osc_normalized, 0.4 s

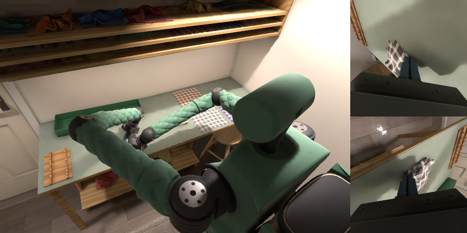R 702 247 23, 30 57 -76, 7 78 62, 2. L 812 235 23, -18 62 -76, -12 -79 -61, 3. Base. Camera -78 426 1045, 61 -41 -68, -52 -85 4

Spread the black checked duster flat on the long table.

[-0.002, -0.010, 0.008, 0.005, -0.003, 0.000, 0.69, 0.003, -0.013, 0.009, -0.004, 0.002, 0.000, 0.76, 0.000, 0.000, 0.000]
